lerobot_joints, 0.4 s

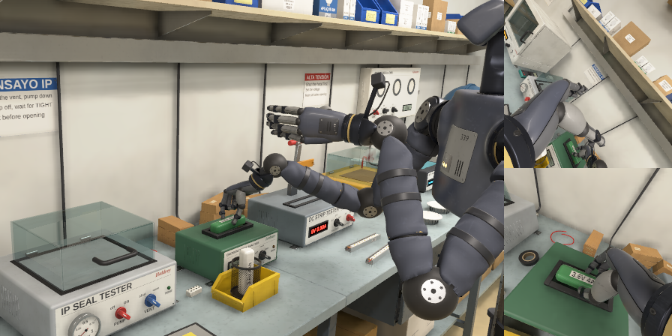R joints 21 22 2 92 7 -73 50, 623 -384 1049, 25 22 -94, 70 -71 3, 19, tips 15 22 124, 15 67 125, 7 45 63, -10 43 56, -22 42 51. L joints 39 15 -32 136 13 -67 116, 496 -21 1429, 34 -94 1, -94 -34 -1, 96, tips 15 12 123, 21 -106 124, 4 -106 125, -13 -107 122, -28 -104 102. Torso joints 896. Camera 678 1099 1568, -8 -97 -23, -100 7 5
{"right_j1.pos": 20.9, "right_j2.pos": 22.5, "right_j3.pos": 1.5, "right_j4.pos": 92.1, "right_j5.pos": 7.4, "right_j6.pos": -73.4, "right_j7.pos": 49.9, "right_grip.pos": 20, "right_thumb_x.pos": 14.6, "right_thumb_y.pos": 21.8, "right_thumb_z.pos": 124.3, "right_index_x.pos": 14.7, "right_index_y.pos": 66.9, "right_index_z.pos": 125.4, "right_middle_x.pos": 6.6, "right_middle_y.pos": 44.7, "right_middle_z.pos": 63.0, "right_ring_x.pos": -9.9, "right_ring_y.pos": 42.8, "right_ring_z.pos": 56.1, "right_little_x.pos": -21.7, "right_little_y.pos": 41.7, "right_little_z.pos": 51.1, "left_j1.pos": 38.7, "left_j2.pos": 14.6, "left_j3.pos": -31.8, "left_j4.pos": 135.6, "left_j5.pos": 13.2, "left_j6.pos": -67.4, "left_j7.pos": 115.5, "left_grip.pos": 100, "left_thumb_x.pos": 15.0, "left_thumb_y.pos": 12.0, "left_thumb_z.pos": 123.1, "left_index_x.pos": 21.1, "left_index_y.pos": -105.6, "left_index_z.pos": 124.2, "left_middle_x.pos": 3.9, "left_middle_y.pos": -106.2, "left_middle_z.pos": 125.3, "left_ring_x.pos": -12.6, "left_ring_y.pos": -106.9, "left_ring_z.pos": 121.5, "left_little_x.pos": -28.1, "left_little_y.pos": -104.4, "left_little_z.pos": 102.2, "t1.pos": 896.3}

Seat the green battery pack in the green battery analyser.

{"right_j1.pos": 20.3, "right_j2.pos": 22.2, "right_j3.pos": 1.6, "right_j4.pos": 91.6, "right_j5.pos": 7.3, "right_j6.pos": -72.2, "right_j7.pos": 50.1, "right_grip.pos": 4, "right_thumb_x.pos": 17.1, "right_thumb_y.pos": 41.9, "right_thumb_z.pos": 119.5, "right_index_x.pos": 17.9, "right_index_y.pos": 47.0, "right_index_z.pos": 119.3, "right_middle_x.pos": 6.6, "right_middle_y.pos": 44.8, "right_middle_z.pos": 63.1, "right_ring_x.pos": -10.0, "right_ring_y.pos": 43.0, "right_ring_z.pos": 55.9, "right_little_x.pos": -21.1, "right_little_y.pos": 40.9, "right_little_z.pos": 51.8, "left_j1.pos": 38.7, "left_j2.pos": 14.6, "left_j3.pos": -31.9, "left_j4.pos": 135.6, "left_j5.pos": 13.2, "left_j6.pos": -67.4, "left_j7.pos": 115.5, "left_grip.pos": 100, "left_thumb_x.pos": 15.0, "left_thumb_y.pos": 12.0, "left_thumb_z.pos": 123.1, "left_index_x.pos": 21.1, "left_index_y.pos": -105.6, "left_index_z.pos": 124.2, "left_middle_x.pos": 3.9, "left_middle_y.pos": -106.2, "left_middle_z.pos": 125.3, "left_ring_x.pos": -12.6, "left_ring_y.pos": -106.9, "left_ring_z.pos": 121.5, "left_little_x.pos": -28.2, "left_little_y.pos": -104.4, "left_little_z.pos": 102.2, "t1.pos": 896.4}
